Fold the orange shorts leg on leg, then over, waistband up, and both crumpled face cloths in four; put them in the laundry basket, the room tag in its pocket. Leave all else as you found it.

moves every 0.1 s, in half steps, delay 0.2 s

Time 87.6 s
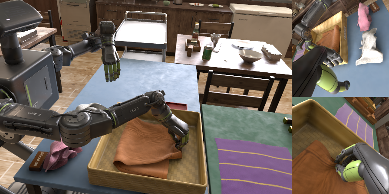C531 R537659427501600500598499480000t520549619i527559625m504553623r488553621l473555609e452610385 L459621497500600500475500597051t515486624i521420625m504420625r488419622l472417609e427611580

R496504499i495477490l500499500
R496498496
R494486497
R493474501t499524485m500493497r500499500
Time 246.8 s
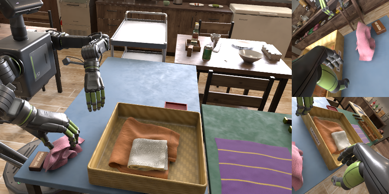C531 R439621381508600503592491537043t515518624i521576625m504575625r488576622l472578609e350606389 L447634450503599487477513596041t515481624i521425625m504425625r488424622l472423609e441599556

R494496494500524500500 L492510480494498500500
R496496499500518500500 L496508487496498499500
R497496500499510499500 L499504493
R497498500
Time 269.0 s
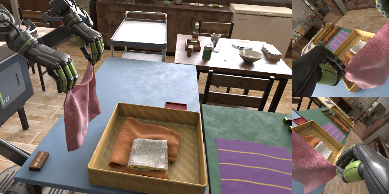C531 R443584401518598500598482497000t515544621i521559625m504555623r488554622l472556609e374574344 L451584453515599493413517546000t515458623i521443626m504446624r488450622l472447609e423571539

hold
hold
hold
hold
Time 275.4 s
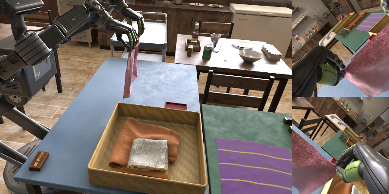C531 R487587499528596500596472502000t515545621i521559625m504555623r488554622l472556609e411568436 L494586554526596488413529541000t515458623i521442626m504446624r488450622l472447609e426589624

R555510510501498493500e521512527 L554508512497496494500
R554514503501498493500e518514524 L552510505499498493500
R551518498500498492500e517518517 L552518499497498491500
R551528495500498489500 L551528495496498490500i499512496
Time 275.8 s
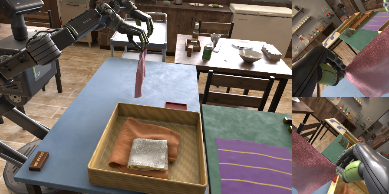C531 R500589503533594501594467503000t515545621i521559625m504555623r488554622l472556609e416571442 L507588558530594486414533538000t515458623i521442626m504446624r488450622l472447609e428591623

R548536492502500487500 L547536493496500490500
R541542493500500489500 L540542492496500490500
R528532495500500492500 L528532495497500491500
R514518497 L514518497
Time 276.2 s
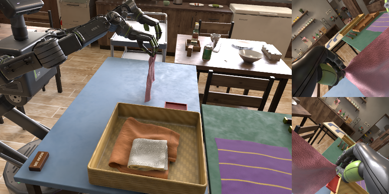C531 R511596502539592502592461504000t515545621i521559625m504555623r488554622l472556609e419577444 L518596558536592484416539537000t515458623i521443626m504446624r488450622l472447609e430597621

R503506497500500497500 L504504499
hold
hold
hold
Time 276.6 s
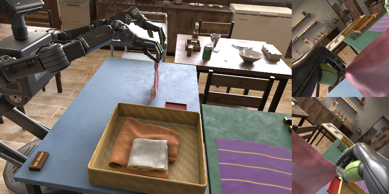C531 R515600502542591501591458504000t515545621i521559625m504555623r488554622l472556609e420579444 L522599558538591483417542536000t515458623i521443626m504446624r488450622l472447609e431598621

R499498499
hold
L496496496e500494500
L497496494e499492499
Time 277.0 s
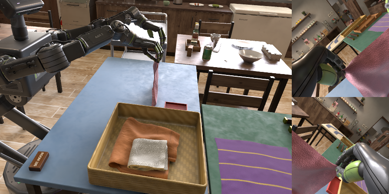C531 R515600502542591501591458504000t515545621i521559625m504555623r488554622l472556609e420579444 L522599558538591483417542536000t515458623i521443626m504446624r488450622l472447609e431598621

hold
R497498497 L497498497500500500500
hold
hold
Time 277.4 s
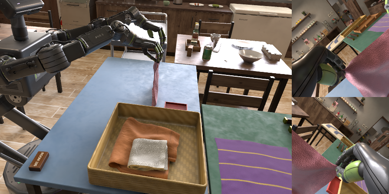C531 R515601502542591501591458504000t515545621i521559625m504555623r488554622l472556609e420580444 L522599557538591483417542536000t515458623i521443626m504446624r488450622l472447609e431597621

hold
hold
hold
hold
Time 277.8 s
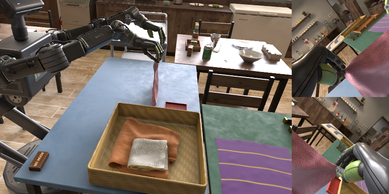C531 R515600502542591501591458504000t515545621i521559625m504555623r488554622l472556609e420580444 L522599557539591483417542536000t515458623i521443626m504446624r488450622l472447609e431597621

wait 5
R496490499 L496492499
R492484500 L490486499
R483480500 L483480500
R476482501 L476480501
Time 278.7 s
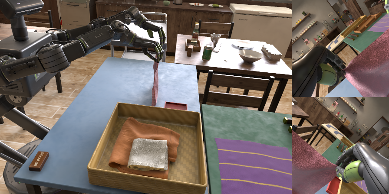C531 R515599502542591501591458504000t515545621i521559625m504555623r488554622l472556609e420579444 L521599557539591483417542536000t515458623i521443626m504446624r488450622l472447609e431597621

R467494501e490488484 L466492500
R459512501e489492477 L459510501
R456522501 L456522504
R455528502501500501500 L456528504
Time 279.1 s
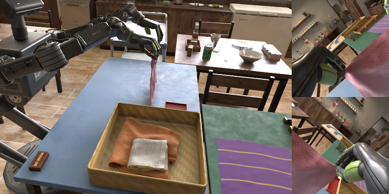C531 R509598502542591501590457504000t515545621i521559625m504555623r488554622l472556609e418577441 L516596557539591483417542536000t515458623i521443626m504446624r488450622l472447609e428597625

R458528502 L458526502
R460528503500500503500 L460526500501500501500
R466526503 L466526500
R472524500 L470524501500500503500
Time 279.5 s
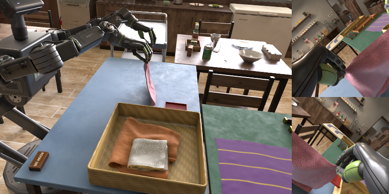C531 R500604503542591502591458504000t515545621i521559625m504555623r488554622l472556609e416578436 L507603558539591483417542536000t515458623i521443626m504446624r488450622l472447609e423600631

R480518500 L479516501
R487510501500500503500 L487508498
L493502499
R496500499
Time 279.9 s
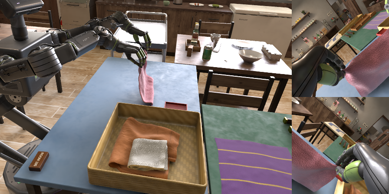C531 R495609504541591501591459504000t515545621i521559625m504555623r488554622l472556609e416579434 L502608559538591483416541536000t515458623i521443626m504446624r488450622l472447609e421602634

R497498497
hold
hold
hold
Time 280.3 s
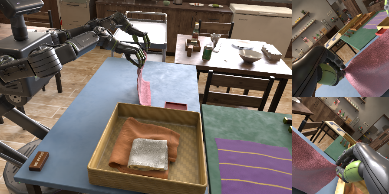C531 R495609504540592501591460504000t515545621i521559625m504555623r488554622l472556609e416579434 L502608559537591483416541536000t515458623i521443626m504446624r488450622l472447609e421602634

R497498497
R497498494
hold
hold
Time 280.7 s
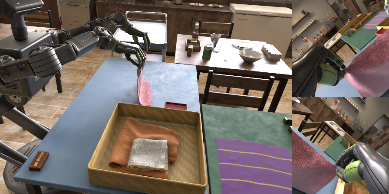C531 R495609503540592501591460504000t515545621i521559625m504555623r488554622l472556609e416579434 L502608559537591483416541536000t515458623i521443626m504446624r488450622l472447609e421602634

hold
L499498499
hold
hold
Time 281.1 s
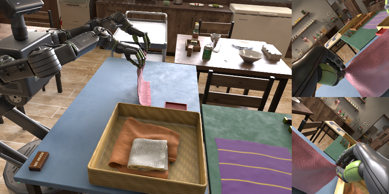C531 R495609503540592501591460504000t515545621i521559625m504555623r488554622l472556609e416579434 L502608559537591483416541536000t515458623i521443626m504446624r488450622l472447609e421602634

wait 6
R496500499 L493500499
R494502500 L487502501501500501500
R492508500500498500500 L479508504501498501500
R489514503500498503500e497498497 L470514504501498501500
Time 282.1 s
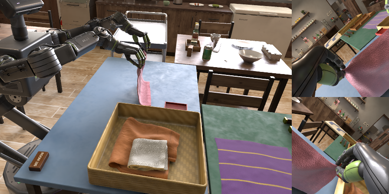C531 R495610503540592501591460504000t515545621i521559625m504555623r488554622l472556609e416580434 L501609559537591483416541536000t515458623i521443626m504446624r488450622l472447609e420602634

R484520501500498503500 L463520503503496503500
R480522503500496503500 L460522505501496504500
R479528501500496506500 L459524504501496504500
R477528503 L460526503501496504500t502487495
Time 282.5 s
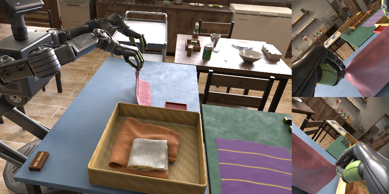C531 R492613504539592502592461505000t515545621i521559625m504555623r488554622l472556609e415580432 L495612560536592485415539535000t515458623i521443626m504446624r488450622l472447609e417604637

R475528503500498506500 L460528503503498506500
R473528501500498506500 L462528504503498506500
R472528500500500506500 L462528501504498507500
R467530498500500508500 L463528500503500509500
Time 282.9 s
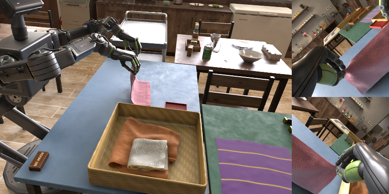C531 R487620505535594503593465507000t515545621i521559625m504555623r488554622l472556609e416583431 L487619561533594487413535533000t515458623i521443626m504446624r488450622l472447609e413605641

R465530498500500508500 L465530498503500509500
R465530498500500508500 L466530497501500507500
R466530500499500507500e499502496 L468528495503500506500
R469526497499500507500e499500499 L473526496503500506500
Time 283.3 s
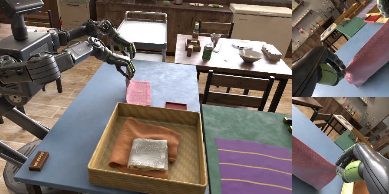C531 R480627505530595502595470507000t515545621i521559625m504555623r488554622l472556609e415585429 L479626562528595489411530533000t515458623i521443626m504446624r488450622l472447609e410607642

R477518497 L480518497
R486510497500500503500 L489510497501500504500
R492504497
L497498497
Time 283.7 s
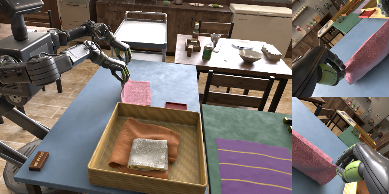C531 R475632505526596502596474508000t515545621i521559625m504555623r488554622l472556609e415585428 L474631561525596490410527533000t515458623i521443626m504446624r488450622l472447609e409608643

Ll500501500
hold
hold
hold
R504496499501500501500 L503498500
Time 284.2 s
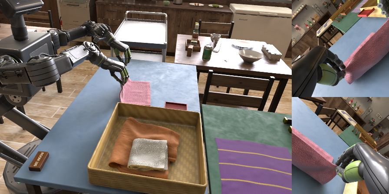C531 R474632504526597502596474508000t515545621i521559625m504555623r488554622l472556609e415585428 L474631561524597491409525534000t515458623i521443626m504446624r488450622l472448609e410608643

R510498499500500503500 L510500499501500501500e504492496
R521500499500500506500 L521502499503500506500
R531502497500500508500 L530500499503500509500
R538504496500500511500e513500518 L538504499504500510500
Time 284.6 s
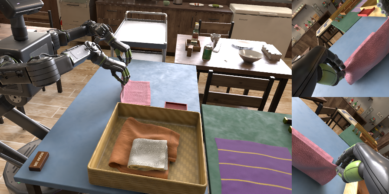C531 R477633505523597502597477508000t515545621i521559625m504555623r488554622l472556609e416586429 L476632561522597492409524534000t515458623i521443626m504446624r488450622l472448609e411607642

R541508496500500511500e514500520 L541508499506500511500
R544510496500500511500 L542512498506500511500
R541514496500500511500 L540514497504500510500
R540518497499500510500 L538518499504500510500
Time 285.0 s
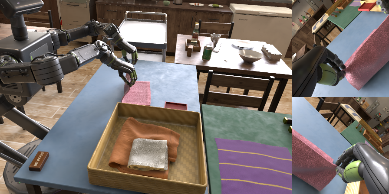C531 R486635504514599501599485508000t515545621i521559625m504555623r488554622l472556609e419587433 L485634561514599495407514535000t515459623i521443626m504446624r488450622l472448609e417605637

R538520499499500510500 L538520499504500510500
R538526499500500508500 L538524499503500509500
R535528499500500508500 L537528497504500507500
R534530500500500508500 L534530497504500507500
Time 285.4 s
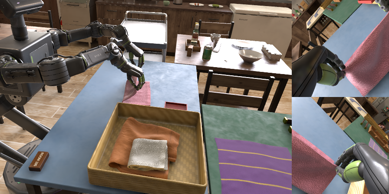C531 R495640504506600500599494508000t515544621i521559625m504555623r488554622l472556609e422591439 L494639561506600497407506535000t515459623i521443626m504446624r488450622l472448609e423606632

R533528499500500508500 L533528499503500509500
R531530497500500508500 L531530500503500509500
R530530499499500507500 L528532497504500507500
R527534499499500507500 L525532497504500507500
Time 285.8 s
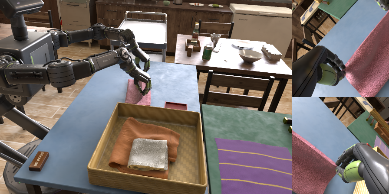C531 R502647504499600500600501508000t515544621i521559625m504555623r488554622l472556609e426596445 L501646562499600500406499535000t515459623i521443626m504446624r488450622l472448609e427608627

R527534499499500507500 L525532497503500506500
R521532499500502506500 L521532499503500506500
R516528499501500504500 L517528500503500506500
R511520497500500503500 L511518500
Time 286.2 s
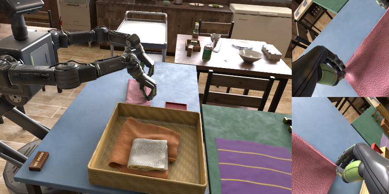C531 R508655504493600499599507508000t515544621i521559625m504555623r488554622l472556609e428601452 L507654561494600502407493535000t515459623i521443626m504446624r488450622l472448609e431611622

R507512499 L506510497
hold
R499498499500500500500
hold
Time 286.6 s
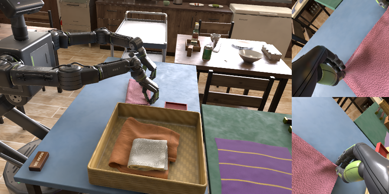C531 R510658504492600499599508508000t515544621i521559625m504555623r488554622l472556609e429603455 L509657561492600503407492535000t515459623i521443626m504446624r488450622l472448609e432612620

hold
hold
L499498499501500501500
hold
hold
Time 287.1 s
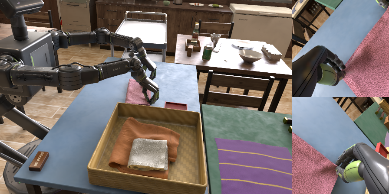C531 R510658504492600499599508508000t515544621i521559625m504555623r488554622l472556609e429603455 L509657562492600503407491535000t515459623i521443626m504446624r488450622l472448609e432612620

L499496499t502490497i500508497m501501500r500499500l500498500
Ri499492498 Lt501500500i500502499m500497501r500493500l500494500
R499498499t501504499i499494499m500501501r500501500l500501500 L500496500t500507501i500497499m500494501r500492500l500491500
R501498499t500494502i499500500m500505502r500506500l500506500 L501496499t500509501i500496499m500493501r500491500
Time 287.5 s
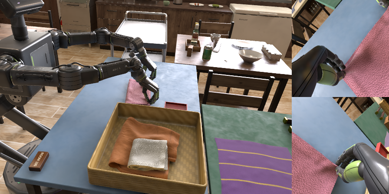C531 R510658504492600499599508508000t515544621i521559625m504555623r488554622l472556609e429603455 L509657562492600503407491535000t515459623i521443626m504445625r488448621l472446609e433612620

R503498500t500488502i500504500m500508502r500509500 L503496497t500511501i500494499m500493500r500493500l501493500
R503496500t501486502i500506500m500508501r500509500l500507500 L503496497i500494500m500495500r500494500l501493500
R503496497t500488501i500507500m500506500r500507500l500507500 L504496499t500505500i500495500m500496500r500495500l500493500
R504496496i500505500m500505500r500505500l500507500 L504496499t500505500i500495500m500495500r500494500l500493500
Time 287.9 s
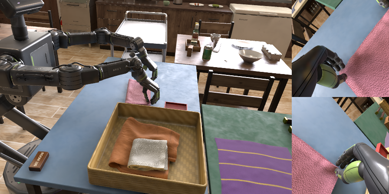C531 R511658505492600499599509508013t515534624i521562625m504562625r488562622l472562609e429604456 L510656561492600503407491535018t515470624i521437625m504437625r488438621l473436609e433612619

R504496499t500495500i500504500m500505500r500505500l500506500 L504496499i500496500r500495500
R506492500t500494500i500505500m500506500r500506500l500506500 L504492499t500505500i500495500m500495500r500494500l500495500
R507476499 L507476499m500496500
R509458497t500494500i500505500m500505500r500505500l500505500e501476521 L510458499t501505500i500495500m500495500r500495500l500495500
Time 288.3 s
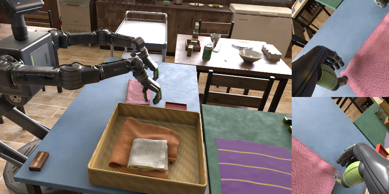C531 R512657504491600499599509508028t515526624i521568625m504568625r488569622l472571610e429604458 L511656562492600503407491535028t514475624i521432625m504432625r488431621l473429609e434612618

R509444497500496500500 L510444499500500497500
R506440500500492497500t500496500i500504500m500504500r500504500l500504500e501486516 L504438501t500504500i500497500m500497500r500497500l500497500e503470494
R496446504499482496500r500502500e497480500 L496440510497498494500t500502500
R489458506497472494500t500497500i500503500m500503500r500503500l500503500e496480487 L484448521497498491500t500502500i500498500m500498500r500498500l500498500
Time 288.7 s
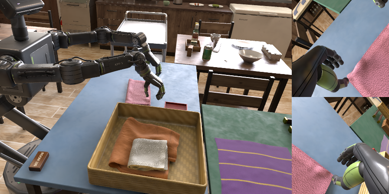C531 R514647505492600499599508511039t515520624i521573625m504574625r488574622l472576610e429599461 L513646562493600503407492535038t515479624i521427625m504427625r488426621l473424609e435607616

R483462508497468494500 L474452534497500491500r500499500
R480466514497468494500t500497500i500503500m500502500r500503500l500503500 L470452541497500491500t500502500i500498500m500498500r500498500l500498500
R477468514497468494500 L464458546497498491500r500499500
R476470518499466493500t500497500i500503500m500503500r500503500l500503500 L459462549497498491500t500502500i500498500m500498500r500498500l500498500
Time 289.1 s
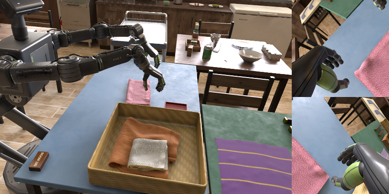C531 R512639507497600495595505532045t515517624i521576625m504577625r488577622l472579610e428596457 L509635568499600501406499535042t515481624i521425625m504425625r488424621l472422609e429604624

R476476518499466493500 L457464551497500491500
R474482520497466494500t500497500i500503500m500503500r500502500l500502500 L457466551496500493500t500502500m500498500r500498500l500498500
R477488517497468494500 L459472546496500493500
R480492517497468494500m500502500r500502500l500502500 L461476541497498494500i500499500
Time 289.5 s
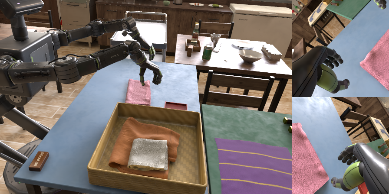C531 R507634511503600493584501555050t514514624i521579625m504580625r488580622l472582610e427595453 L501628579506600498406506534045t515483624i521423625m504423625r488422621l472420609e419604635

R481496518499468496500 L463482536499498496500
R481498518499466496500t501498500i500502500m500502500r500502500l500502500 L463482534499498496500t500501500
R481500518499466496500 L463484531499498496500
R483500520499466496500t500498500r500502500l500501500 L463484531499498496500t500501500i500499500m500499500r500499500l500499500
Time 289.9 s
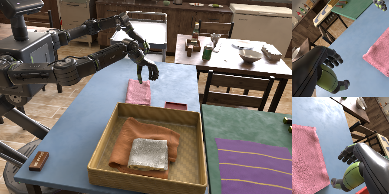C531 R504633515509599493568499573054t515513624i521581625m504582625r488582622l472584610e428597452 L493624588510599496406511532047t515484624i521422625m504422625r488422621l472420609e410605643

R483500522500468494500e504508507 L464484529499498496500
R483500522500468494500t500498500i500502500m500502500r500502500l500502500e504504510 L464484529499498496500t500501500r500499500
R483500522497466494500 L463486528499496496500
R484502524497466494500t500498500r500502500 L460488528i500499500m500499500r500499500l500499500
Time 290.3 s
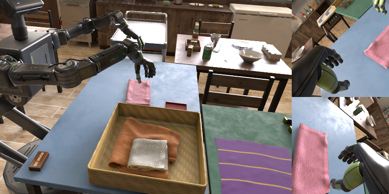C531 R501634520514599495548497588057t515511624i521583625m504583625r488584622l472586610e428599453 L486621595514599495406514531049t515485624i521421625m504421625r487421621l472419609e400605648

R486502525499468496500r500501500 L462488527499498496500
R486504525499468496500t500498500i500502500m500502500r500502500l501501500 L462490527499498496500t500501500
R486506525499468496500r500501500 L460492525499498496500
R486508525500468494500r500501500l500501500 L462492524499498496500r500499500l500499500
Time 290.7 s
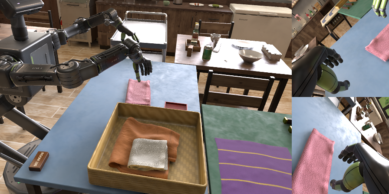C531 R498635526518598498525498597061t515509624i521584625m504585625r487586622l472588610e429601457 L478619601517598495406518528050t515486624i521421625m504420625r487420621l472418609e391606652

R487508524499470496500r500501500 L464494521500498497500
R490506521499474496500 L469496517500498497500
R491506514499482496500 L477496511
R494502508499490499500 L486496506
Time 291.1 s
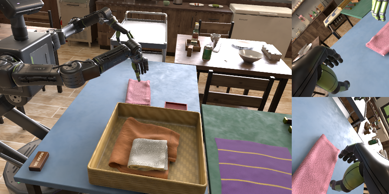C531 R496637531522598501503498600063t515508624i521586625m504586625r487587622l472589609e430604463 L471619606520598494406521527051t515486624i521421625m504420625r487419621l472417609e381607655

R497498503500496500500
L496498499
R497498497
R497498497
